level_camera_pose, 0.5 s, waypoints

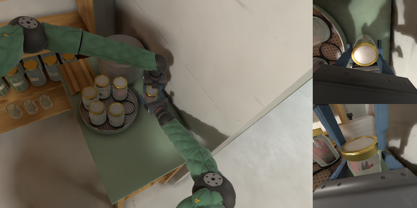R 112 928 655, -43 17 89, 90 0 44, 96. L 117 873 645, 0 100 0, 99 0 11, 72. Base. Camera 1811, 14 83 54, 99 -16 0
R528732414457517589590500544096 L529718411500600500599500511072 B500500500

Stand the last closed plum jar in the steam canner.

L529713411501600500600499509062
